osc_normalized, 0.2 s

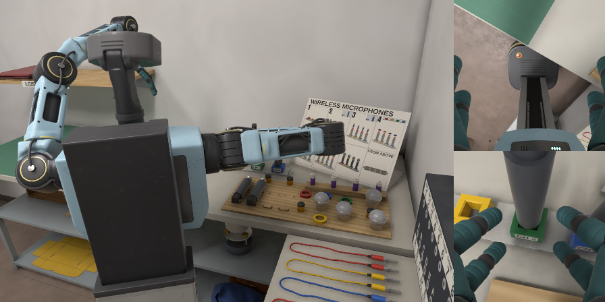R 498 -398 876, 75 -26 -61, -32 -95 1, 46, tips 18 -31 131, 19 31 131, -19 31 131, -19 -31 131. L 482 38 1179, 0 0 -100, 0 -100 0, 112, tips 19 66 131, 19 -66 131, -19 -66 131, -19 66 131. Base. Camera -713 -133 1441, 91 -11 -40, -14 -99 -6

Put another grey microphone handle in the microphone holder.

[-0.122, 0.035, 0.032, 0.069, 0.156, -0.014, 0.20, 0.000, 0.000, 0.000, 0.000, -0.001, 0.000, 0.000, -0.001, 0.000, 0.000, 0.000, 0.000, 0.000, 0.000, 0.000, 0.000, 0.000, 0.000, -1.00, 0.000, 0.000, 0.000, 0.000, 0.000, 0.000, 0.000, 0.000, 0.000, 0.000, 0.000, 0.000, 0.000, 0.000, 0.000]
